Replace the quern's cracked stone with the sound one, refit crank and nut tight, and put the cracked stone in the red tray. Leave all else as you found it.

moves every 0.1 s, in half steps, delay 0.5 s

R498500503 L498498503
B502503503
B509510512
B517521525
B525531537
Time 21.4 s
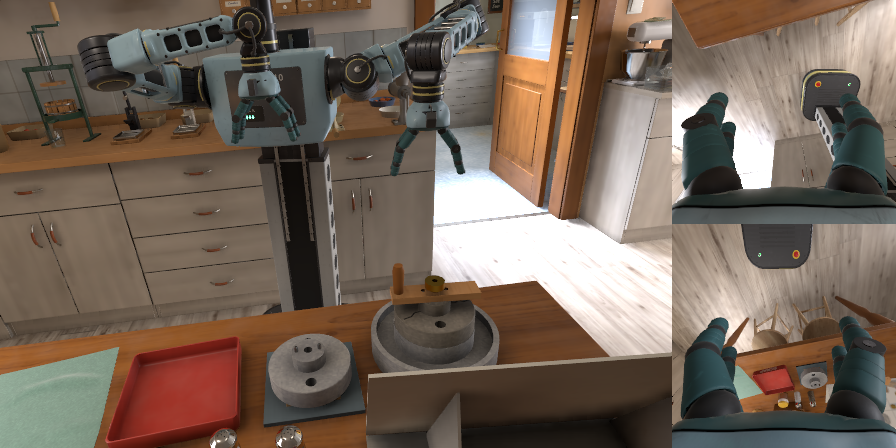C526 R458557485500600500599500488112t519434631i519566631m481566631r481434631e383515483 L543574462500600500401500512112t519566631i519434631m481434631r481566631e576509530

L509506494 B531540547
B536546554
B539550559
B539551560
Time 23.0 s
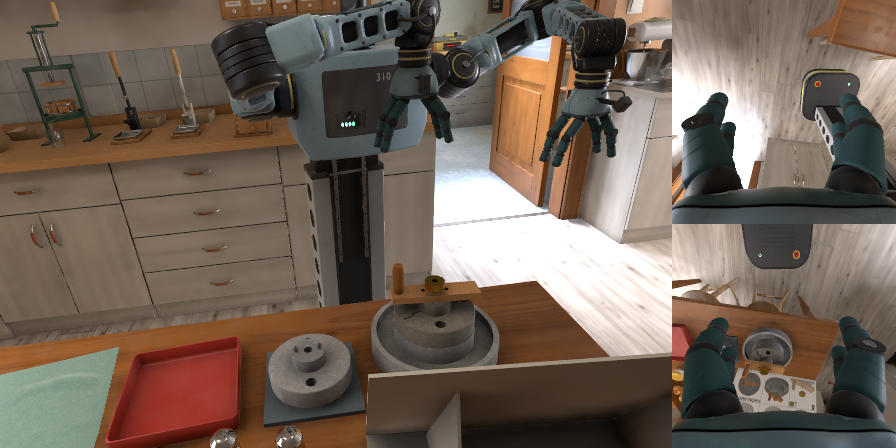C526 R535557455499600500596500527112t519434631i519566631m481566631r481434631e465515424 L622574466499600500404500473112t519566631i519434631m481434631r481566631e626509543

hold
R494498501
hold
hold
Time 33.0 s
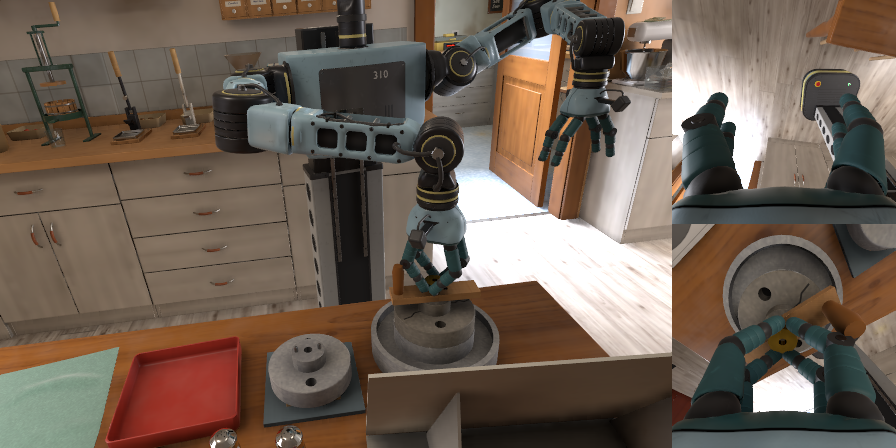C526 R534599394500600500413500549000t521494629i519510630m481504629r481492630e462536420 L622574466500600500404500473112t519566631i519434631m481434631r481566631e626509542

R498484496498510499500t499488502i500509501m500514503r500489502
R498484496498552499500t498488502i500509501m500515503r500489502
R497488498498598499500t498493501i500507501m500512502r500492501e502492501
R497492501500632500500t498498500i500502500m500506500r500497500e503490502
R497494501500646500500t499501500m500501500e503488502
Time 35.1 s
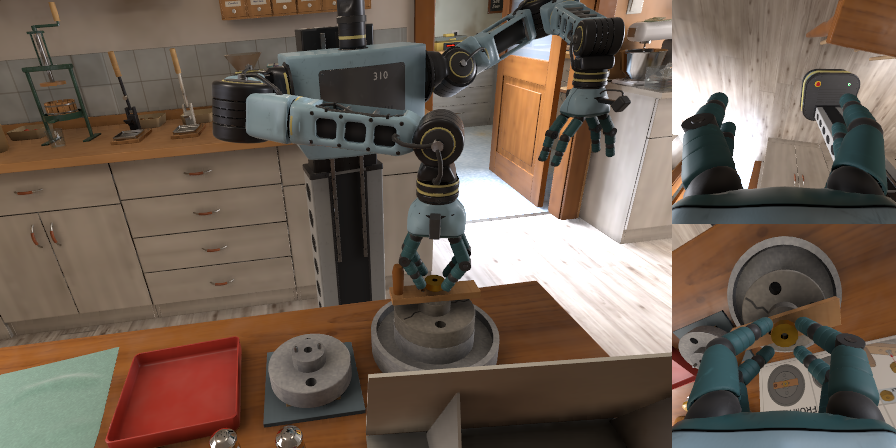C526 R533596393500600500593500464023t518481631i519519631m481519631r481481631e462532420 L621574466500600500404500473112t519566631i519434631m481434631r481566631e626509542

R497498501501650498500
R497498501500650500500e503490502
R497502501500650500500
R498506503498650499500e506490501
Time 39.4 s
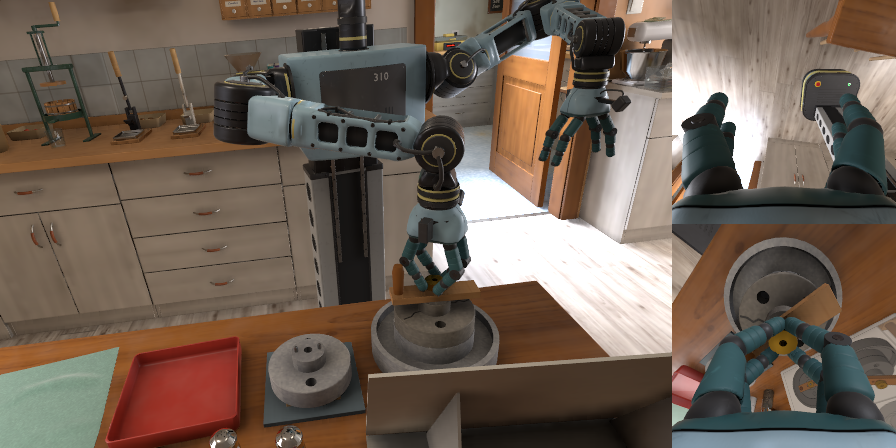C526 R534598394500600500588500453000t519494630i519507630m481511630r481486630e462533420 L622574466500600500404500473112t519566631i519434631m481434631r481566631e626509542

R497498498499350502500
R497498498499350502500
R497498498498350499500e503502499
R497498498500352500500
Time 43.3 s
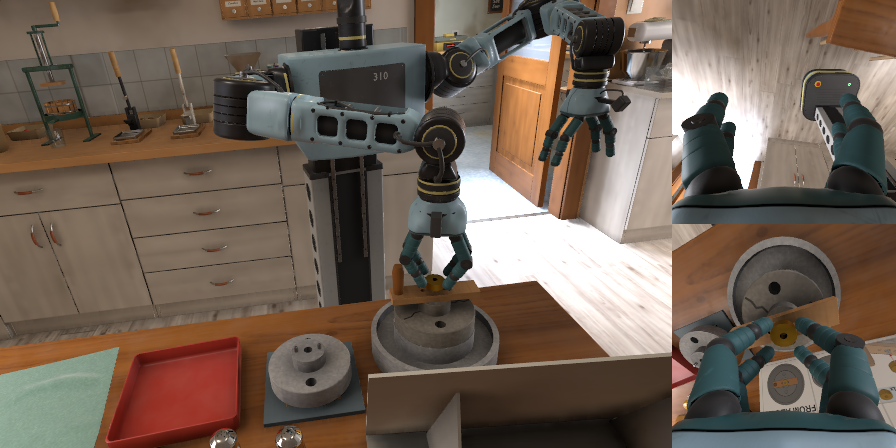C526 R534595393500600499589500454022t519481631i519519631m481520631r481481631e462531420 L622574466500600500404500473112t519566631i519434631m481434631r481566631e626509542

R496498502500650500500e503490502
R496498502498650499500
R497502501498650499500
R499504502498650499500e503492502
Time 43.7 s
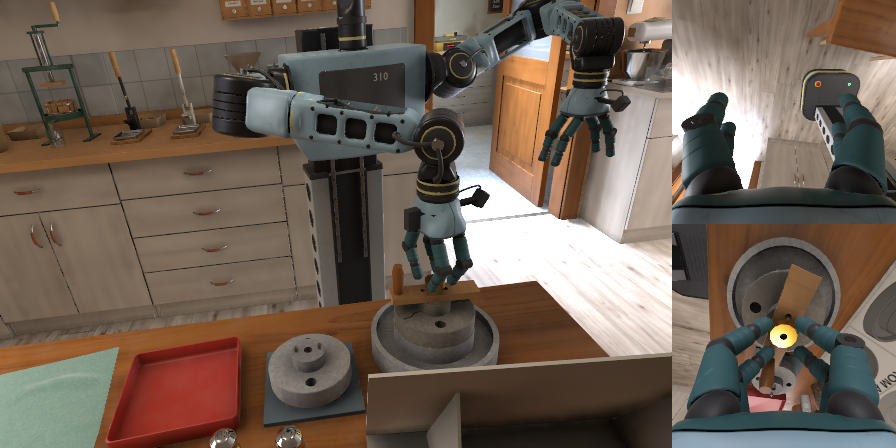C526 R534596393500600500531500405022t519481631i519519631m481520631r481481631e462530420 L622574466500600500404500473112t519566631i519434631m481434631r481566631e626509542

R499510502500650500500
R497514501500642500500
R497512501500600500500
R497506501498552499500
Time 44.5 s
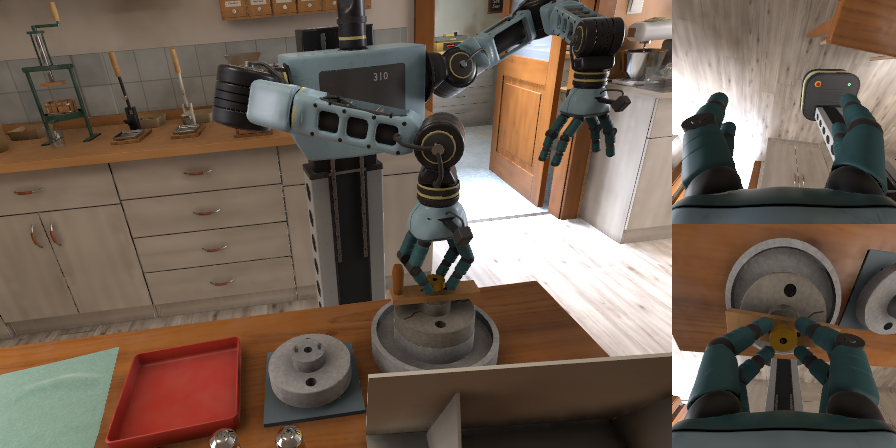C526 R534597393500600500401500486022t519481631i519519631m481520631r481481631e463527421 L622574466500600500404500473112t519566631i519434631m481434631r481566631e626509542

Rt500505500i500495500m500496500r500505500
hold
Rt500505500i500495500m500496500
Rt500506500i500495500m500496500r500505500
Rt500505500i500495500m500496500r500499500
Rt500506500i500495500m500495500r500499500
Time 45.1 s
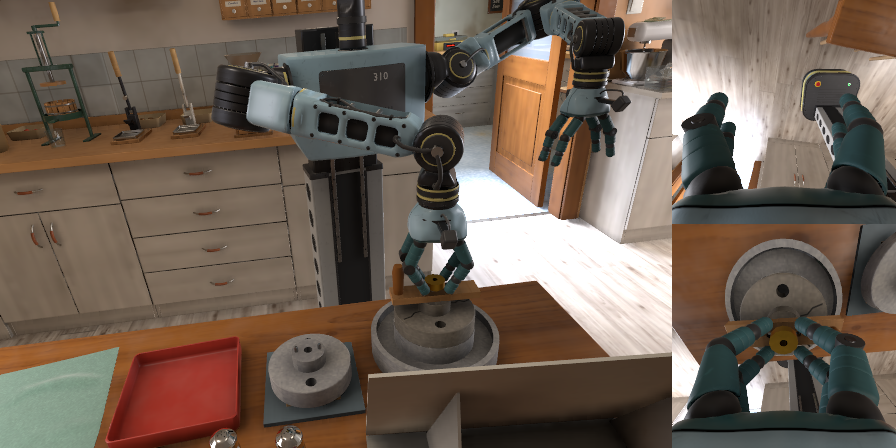C526 R534598393500600499400500500022t519481631i519519631m481520631r481481631e463527421 L622574466500600500404500473112t519566631i519434631m481434631r481566631e626509542

Rt500506500i500495500m500501500
Ri500499500m500499500r500501500
Rt500504498i500495498m500494498r500507498
R498500503t500505496i500491496m500489496r500511496
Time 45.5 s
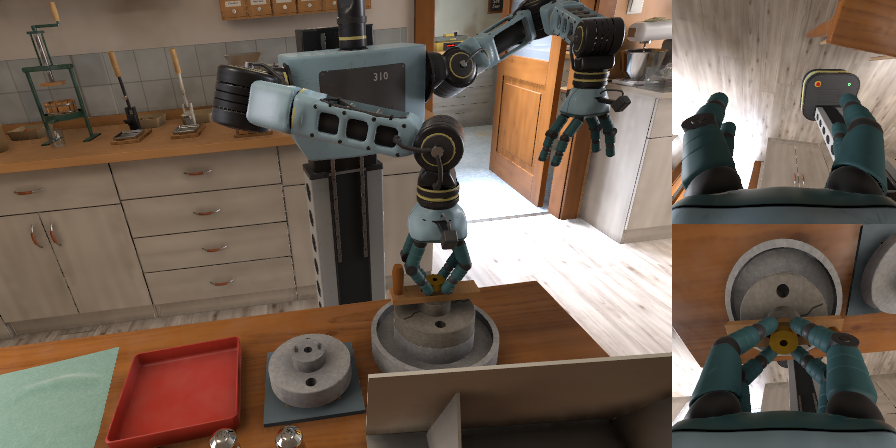C526 R534598393500600499400500500010t518487631i519514631m481515631r481485631e463527421 L622574466500600500404500473112t519566631i519434631m481434631r481566631e626509542

R498500503500474500500e504500500
R498498503500428500500
R498498503500384500500e503504499
R498498503500360500500
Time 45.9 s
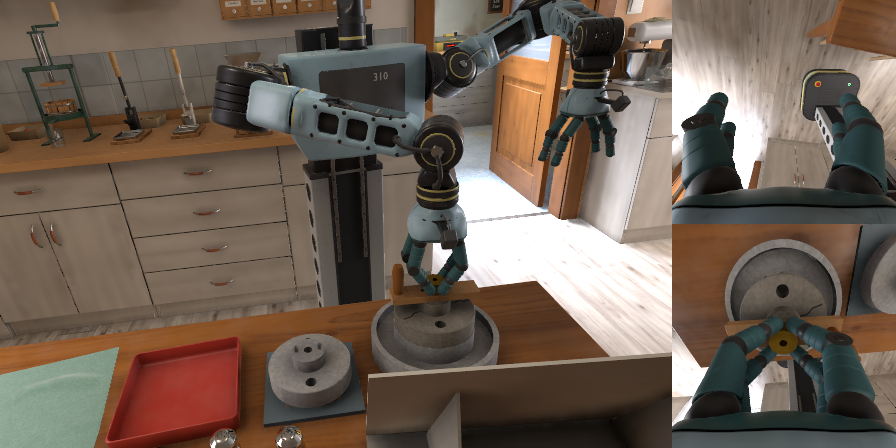C526 R534598393500600499400500500002t519492632i519510632m481515631r481484631e463527421 L622574466500600500404500473112t519566631i519434631m481434631r481566631e626509542

R498498503500352500500t499505498i500492496m500490496r500511496
R496498502500350500500t499506497i500490495m500488495r500512495e498508499
R496498502500350500500r500513495
R496496502500350500500
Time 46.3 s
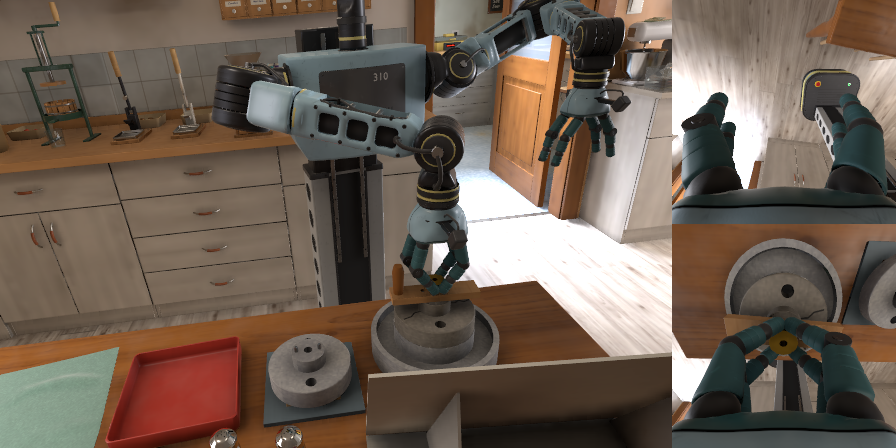C526 R534598393500600500406500467000t519494630i519508630m481512631r481486631e463528420 L622574466500600500404500473112t519566631i519434631m481434631r481566631e626509542

R496496502500350500500
R494498501500350500500r500512495e501510498
R494498501500350500500
R494498501500350500500
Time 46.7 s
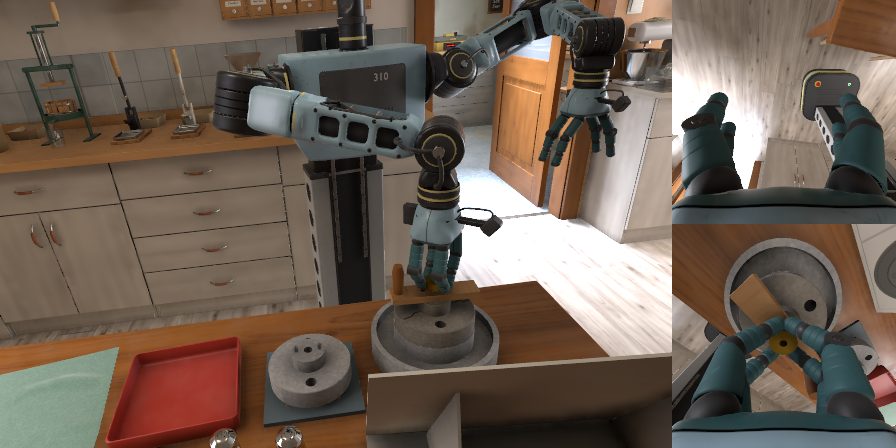C526 R534598393500600500465500406000t519494630i519507630m481512630r481486631e463529420 L622574466500600500404500473112t519566631i519434631m481434631r481566631e626509542

R494496501500350500500e500504500
R494496499500350500500
R494496499500350500500
R494498499499350502500e503508499
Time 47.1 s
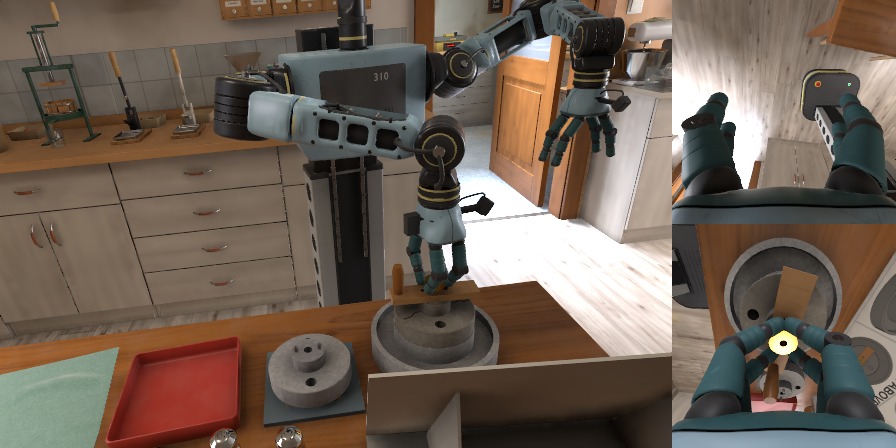C526 R534598393500600500541500409000t519494630i519507630m481512631r481486631e463531420 L622574466500600500404500473112t519566631i519434631m481434631r481566631e626509542

R497498498499352502500
R497496498499352502500e504504500
R497496498500350500500
R497496498500350500500e503504499
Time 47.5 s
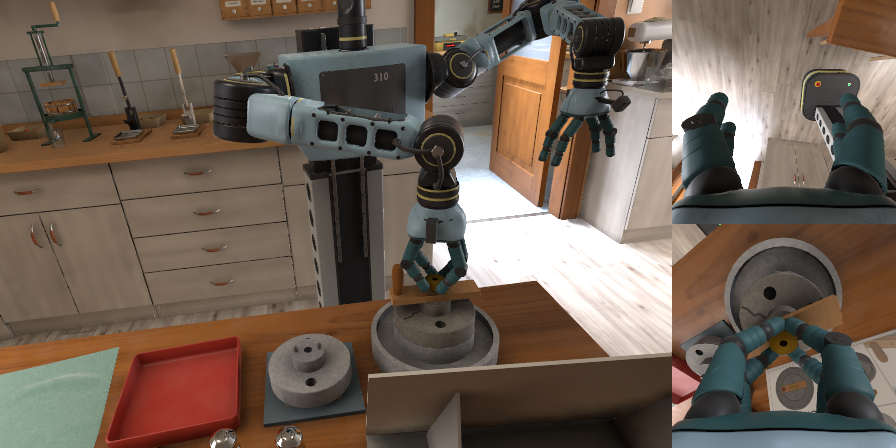C526 R534598394500600500597500474000t519494630i519507630m481512631r481487631e462532420 L622574466500600500404500473112t519566631i519434631m481434631r481566631e626509542

R497498498500350500500
R498496499498350499500e503502499
R498496499498350499500
R498496499500350500500e504502500
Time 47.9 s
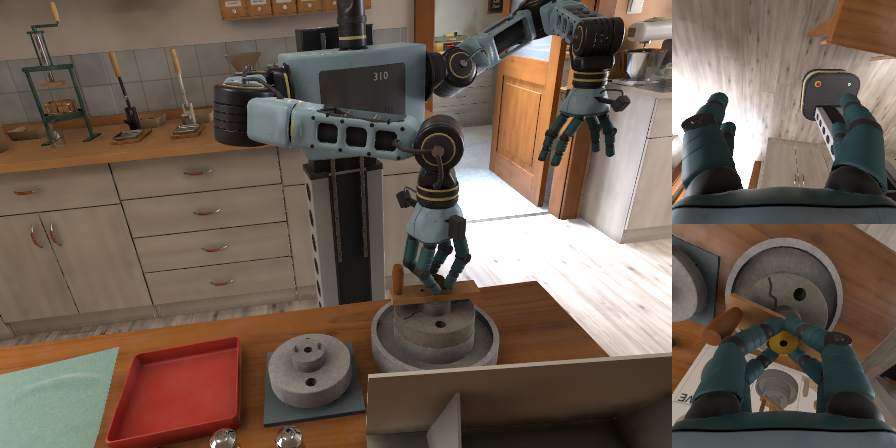C526 R534598394500600500574500567000t519494630i519507630m481512631r481487631e462533420 L621574466500600500404500473112t519566631i519434631m481434631r481566631e626509542

R498498499500350500500
R500498500500350500500
R499498502498376499500e502500501
R499496502498424499500
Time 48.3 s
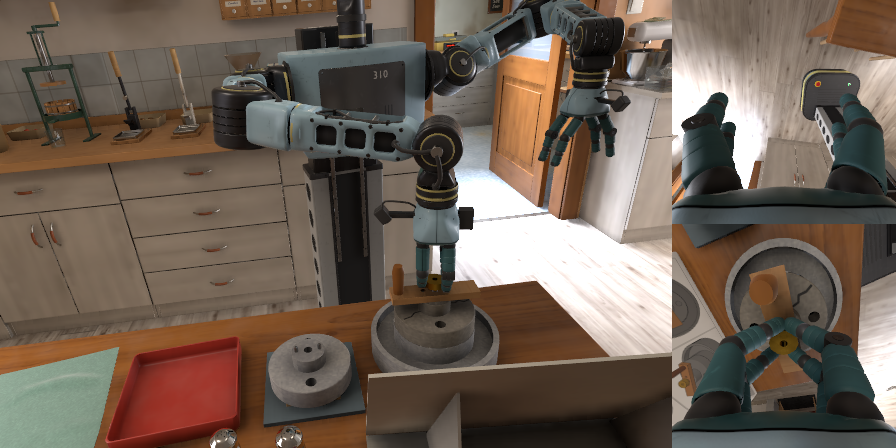C526 R533598394500600500495500600000t519494629i519507630m481512631r481487631e462534420 L621574466500600500404500473112t519566631i519434631m481434631r481566631e626509542

hold
Rt500504498i500492496m500490496r500510496
Rt500505498i500491496m500489496r500511496
R499498502i500490495m500488495r500512495
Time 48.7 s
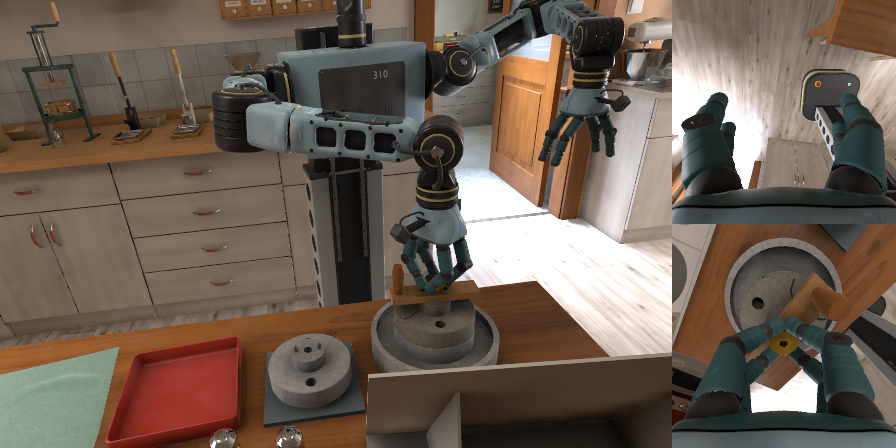C526 R533598393500600501421500562000t519494629i519507630m481512631r481487631e462535420 L621574466500600500404500473112t519566631i519434631m481434631r481566631e626508542

Rt499505498
R499496502t499501499i500495497m500492497r500508497
R499494502t499493501i500505500m500501499r500500499
R499490502t499488501i500511501m500506500r500495500
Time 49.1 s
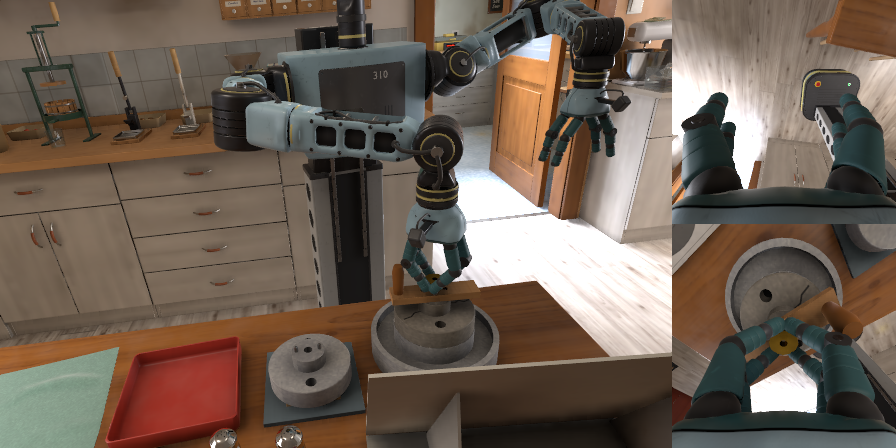C526 R533598393500600500413500550000t519494630i519507630m481512631r481487631e462535420 L621574466500600500404500473112t519566631i519434631m481434631r481566631e626509542

R499486502500508500500t499487501i500512501m500506500r500495500
R498488503500548500500t500490501i500511501m500506500r500495501
R496492502500596500500t500497501i500505501m500503501r500497501
R496494502500630500500i500501500m500501500r500499500e504494500
R497494501500644500500t500501500i500499500
R499494502500648500500m500499500
R497496501500650500500e504494500
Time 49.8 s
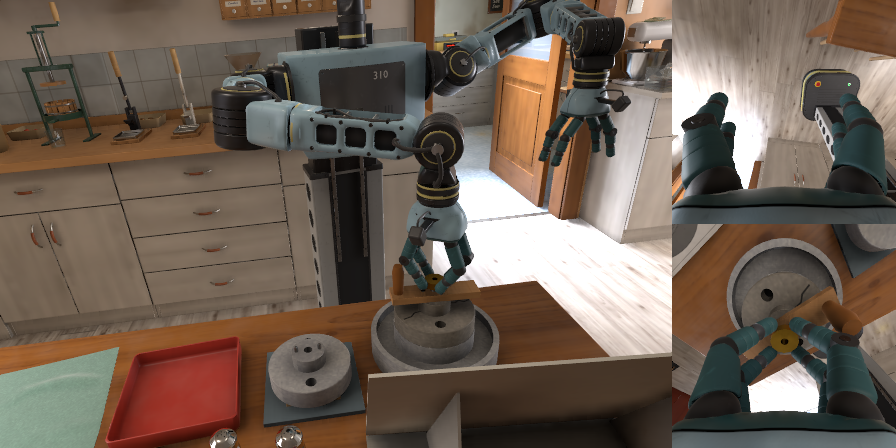C526 R534596393500600500415500553019t518482631i519517631m481518631r481482631e462534420 L622574466500600500404500473112t519566631i519434631m481434631r481566631e626508542

R497498501500650500500
R497498501500650500500e503490502
R498500503500650500500
R499498502501650498500
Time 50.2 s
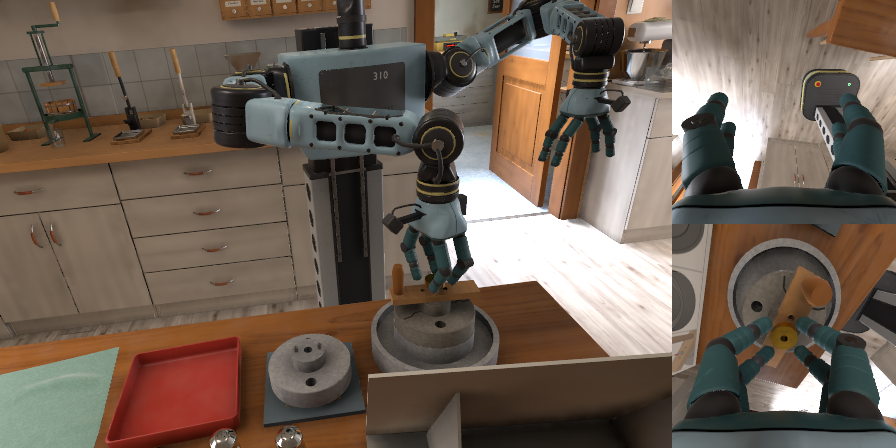C526 R534596393500600500462500592024t518480632i519520631m481520631r481481631e462533420 L622574466500600500404500473112t519566631i519434631m481434631r481566631e626509542

R497498501500650500500e501490503
R497498501498650499500
R496498502498650499500
R496498502501650498500e503496499
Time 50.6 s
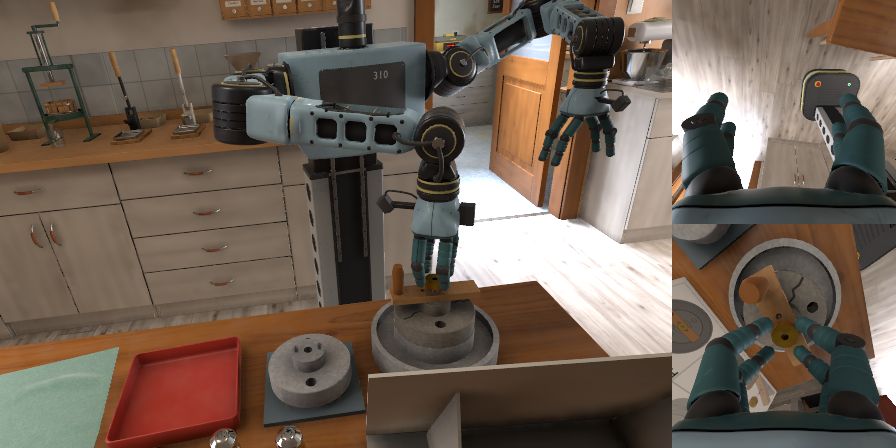C526 R534595393500600500557500582023t518481631i519519631m481519631r481481631e462532420 L621574466500600500404500473112t519566631i519434631m481434631r481566631e626509542

R497498501501650498500
R497500501501650498500e506488501
R499500502500650500500
R499498502498650499500
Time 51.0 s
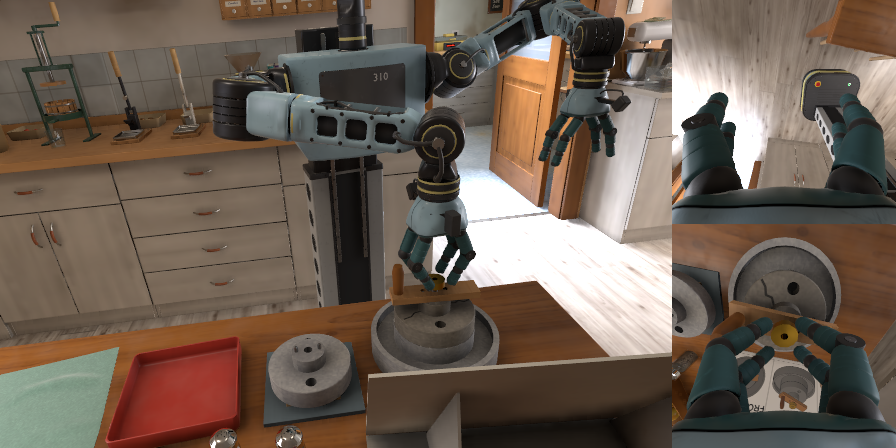C526 R534595393500600500598500518023t518481631i519519631m481519631r481481631e462531420 L622574466500600500404500473112t519566631i519434631m481434631r481566631e626509542

R497498501498648499500
R496498502498648499500e502492501
R496498502501650498500
R496500502501650498500e506486501
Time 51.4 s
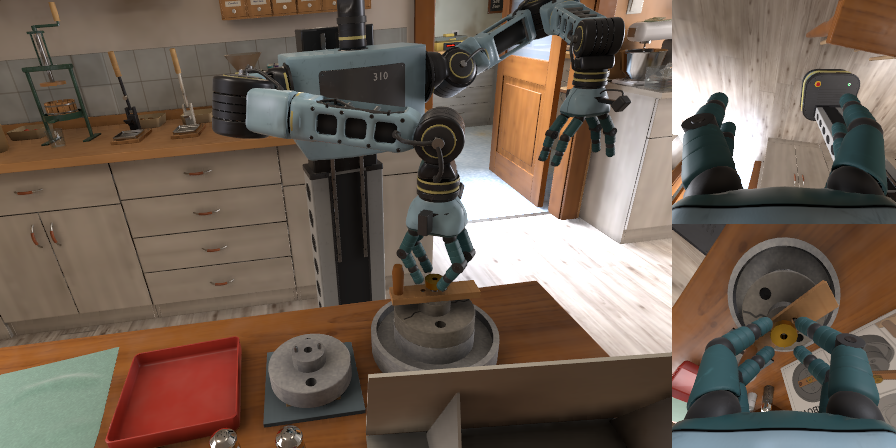C526 R534595393500600500569500427023t518481631i519519631m481519631r481481631e463529420 L621574466500600500404500473112t519566631i519434631m481434631r481566631e626509542

R497502501500650500500
R497506501500650500500
R497510501500650500500
R499514502498642499500e506498501
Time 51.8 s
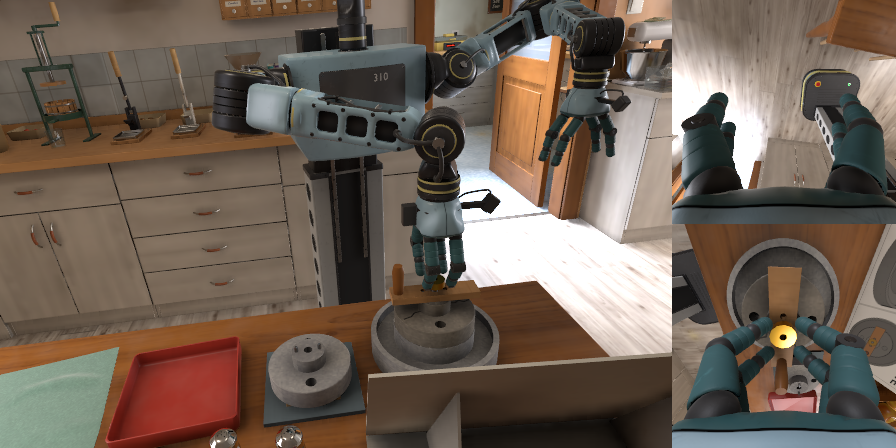C526 R534595393500600500488500401023t518481631i519519631m481519631r481481631e463528420 L622574466500600500404500473112t519566631i519434631m481434631r481566631e626509542

R499510502498600499500e506496501
Re506494501
R498500503500518500500
hold
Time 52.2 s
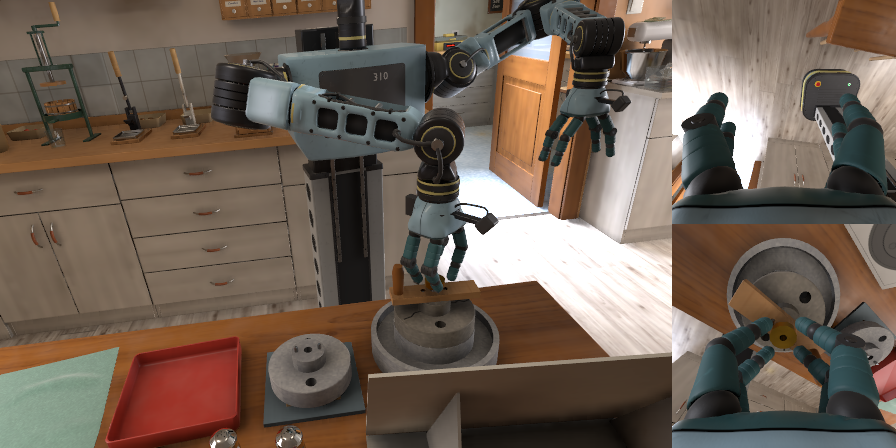C526 R534596393500600500422500438023t518481631i519519631m481519631r481481631e463527421 L622574466500600500404500473112t519566631i519434631m481434631r481566631e626509542

hold
hold
Rt500505500i500495500m500495500r500504500
hold
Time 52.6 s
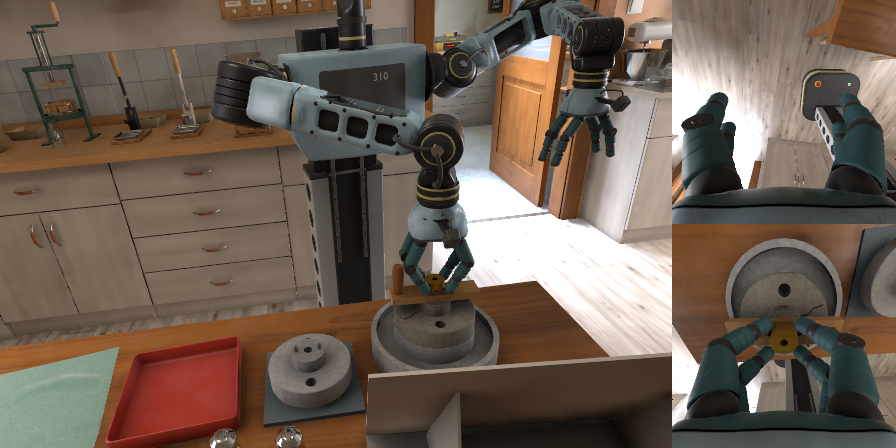C526 R534598393500600500400500498023t518481631i519519631m481519631r481481631e464526421 L622574466500600500404500473112t519566631i519434631m481434631r481566631e626509542

Rt500505500i500495500m500495500r500504500
Rt500505500i500495500m500495500r500504500
Rt500505500i500495500m500495500r500504500
Rt500503500i500495500m500499500r500504500
Rt500502499i500498499m500497499r500501500
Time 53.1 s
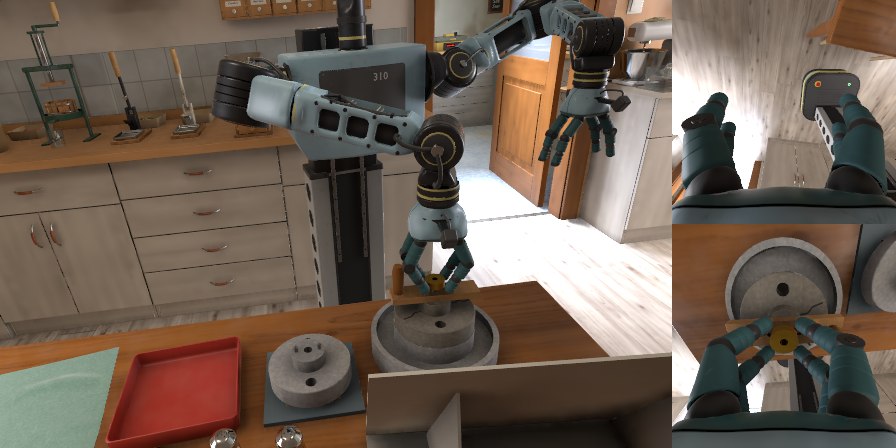C526 R534598393500600500400500500021t518482631i519519631m481518631r481481631e464526421 L622574466500600500404500473112t519566631i519434631m481434631r481566631e626509542

Rt500505498i500494497m500492497r500506498
Rt500508497i500489495m500487495r500510496
Rt500509496i500487494m500485494r500513495
R497498501500472500500r500512495
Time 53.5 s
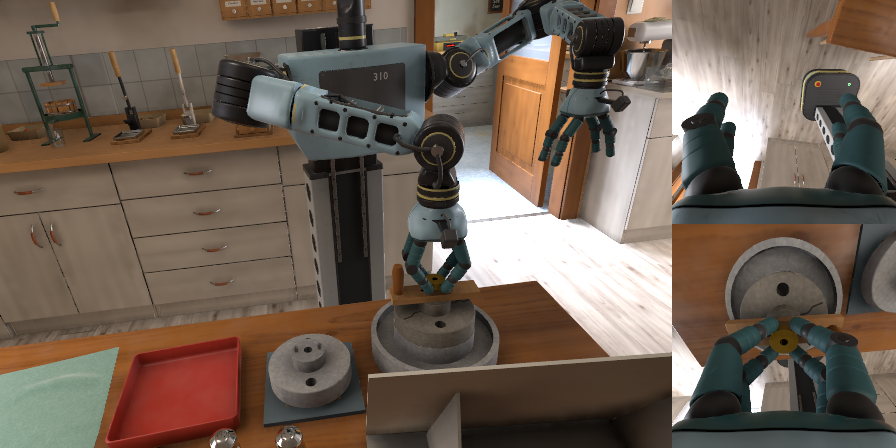C526 R534598393500600500400500500009t518488632i519513631m481513632r481486631e464526421 L622574466500600500404500473112t519566631i519434631m481434631r481566631e626509542

R497498501500426500500m500487494
R497498501500384500500e498510499
R497498501500360500500i500491497m500489495r500510496
R497498501500352500500i500490496m500488495r500511495
R497498501500350500500e498510499
R496498502500350500500
R496498502500350500500
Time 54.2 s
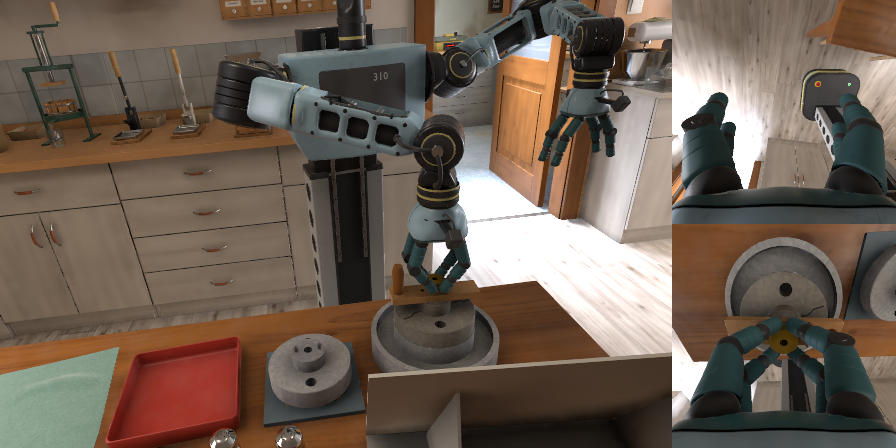C526 R534598393500600500403500476002t519491630i519509630m481511631r481488631e464527421 L622574466500600500404500473112t519566631i519434631m481434631r481566631e626509542

R496498502500350500500e498510499
R496498502500350500500
R496496502500350500500e500504500
R496496502500350500500
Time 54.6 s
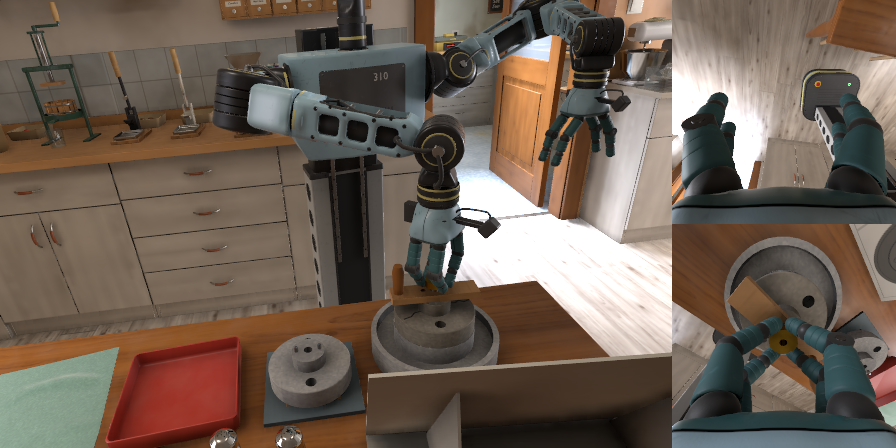C526 R534598393500600500446500416002t519491630i519509630m481510630r481488630e463529420 L622574466500600500404500473112t519566631i519434631m481434631r481566631e626509542

R496498500500350500500
R496498500500350500500e503506499
R496498500499352502500
R496498500499352502500
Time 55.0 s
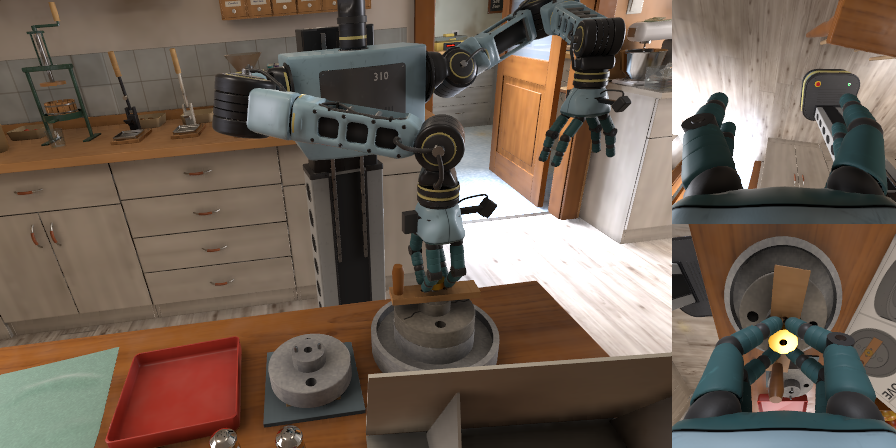C526 R534598393500600500531500405002t520491630i519509630m481509630r481489630e463530420 L622574466500600500404500473112t519566631i519434631m481434631r481566631e626509542

R496498500499350502500
R496498500500350500500e503506499
R496496500500350500500
R497496498499350502500
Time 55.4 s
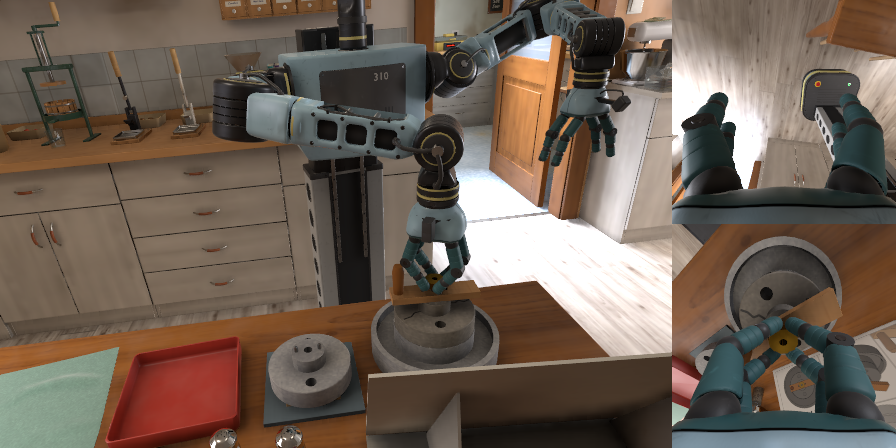C526 R534598393500600500593499464002t520491630i519509630m481509630r481489630e462532420 L622574466500600500404500473112t519566631i519434631m481434631r481566631e626509542

R497498498499350502500e503500502
R498498499499350502500
R498498499500350500500
R498496499500350500500e502502501
